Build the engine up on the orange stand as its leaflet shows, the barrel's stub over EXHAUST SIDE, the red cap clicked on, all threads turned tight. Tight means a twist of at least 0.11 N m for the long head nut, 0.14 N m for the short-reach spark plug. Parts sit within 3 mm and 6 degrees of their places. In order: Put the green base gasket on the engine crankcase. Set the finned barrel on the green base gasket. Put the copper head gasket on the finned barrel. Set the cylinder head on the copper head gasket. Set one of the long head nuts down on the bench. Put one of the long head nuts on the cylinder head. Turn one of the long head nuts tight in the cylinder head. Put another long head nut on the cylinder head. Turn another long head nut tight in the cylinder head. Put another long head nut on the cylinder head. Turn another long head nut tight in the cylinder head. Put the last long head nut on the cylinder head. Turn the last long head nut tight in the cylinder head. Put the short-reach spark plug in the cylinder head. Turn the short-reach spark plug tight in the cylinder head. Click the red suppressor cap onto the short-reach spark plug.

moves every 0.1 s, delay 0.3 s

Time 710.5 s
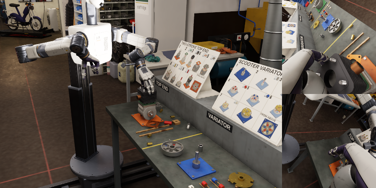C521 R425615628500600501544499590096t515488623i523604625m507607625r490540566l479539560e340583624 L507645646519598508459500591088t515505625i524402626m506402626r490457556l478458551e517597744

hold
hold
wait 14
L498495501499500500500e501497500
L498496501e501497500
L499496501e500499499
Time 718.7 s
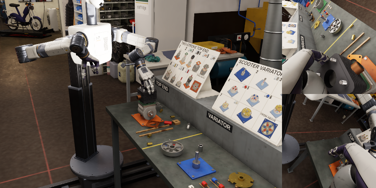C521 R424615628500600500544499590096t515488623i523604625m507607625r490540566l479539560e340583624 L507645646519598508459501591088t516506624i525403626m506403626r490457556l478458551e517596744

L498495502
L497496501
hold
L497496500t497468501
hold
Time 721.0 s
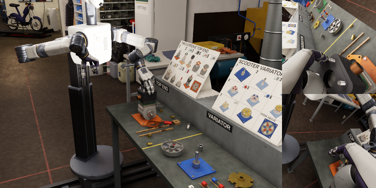C521 R424615628501600500544499590096t515488623i523604625m507607625r490540566l479539560e340583624 L507646646519598508459501591088t513505624i523403626m506403626r490457556l478458551e516597743

hold
hold
hold
hold
hold
hold
hold
hold
hold
Lt504468501
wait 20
Lt505468501i499520502
hold
L499500502
L499493502
L500492501
L499492501
L498492501499500500500t500468501
hold
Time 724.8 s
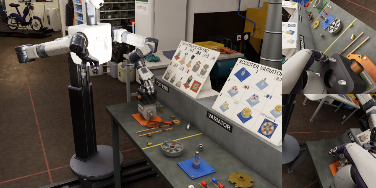C521 R424615628500600500544499590096t515488623i523604625m507607625r490540566l479539560e340583624 L507646646519598508459500591088t517505624i524402626m506403626r490457556l478458551e517597744

hold
hold
Lt498468501
hold
hold
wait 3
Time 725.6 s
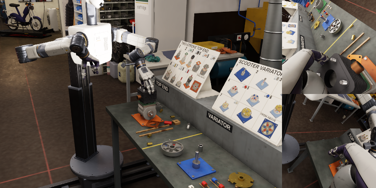C521 R424615628500600500544499590096t515488623i523604625m507607625r490540566l479539560e340583624 L507645646519598508460501591088t517505624i524403626m506403626r490457556l478458551e517596744

Lt498468501
hold
hold
hold
hold
Lt497468501m500516499
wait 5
L499495501499501501500
L499494501498502501500
Le502497502
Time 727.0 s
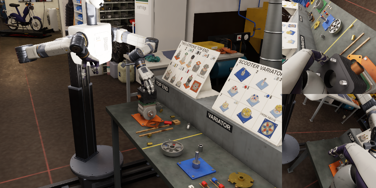C521 R424615628500600500544499590096t515488623i523604625m507607625r490540566l479539560e340583624 L507645646519598507459501591088t516506624i524403626m507403626r490457556l478458551e517596744

L498495501
hold
L498497501
L499497501
L499498501
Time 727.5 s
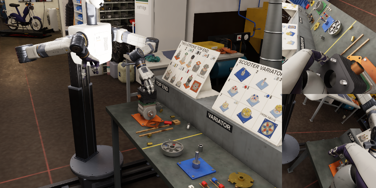C521 R424615628500600500544499590096t515488623i523604625m507607625r490540566l479539560e340583624 L507645646518598506461502592088t515506624i524403626m506403626r490457556l478458551e517596745

L499497501
L499498501
hold
hold
hold
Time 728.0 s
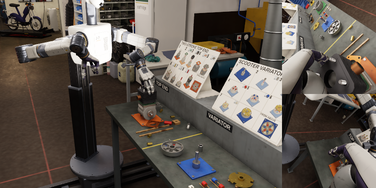C521 R424615628500600500544499590096t515488623i523604625m507607625r490540566l479539560e340583624 L507646646518598506461502592088t515506624i524403626m506403626r490457556l478458551e517597745

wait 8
L498499501
L498503501
hold
hold
L499496501
hold
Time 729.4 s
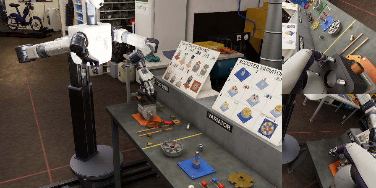C521 R424615628500600500544499590096t515488623i523604625m507607625r490540566l479539560e340583624 L507648646518598506461502592088t515506624i524403626m506403626r490457556l478458551e517598745

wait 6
L499500501t499473501i499516501m499514499
Lt500489502i500507501m500506500
Lt500501500i500499500m500499500
Lt500503500i500499501m500497500
Lt500504500i500499501m500495500
Lt500504499i500496500m500492500r500502504l500501503
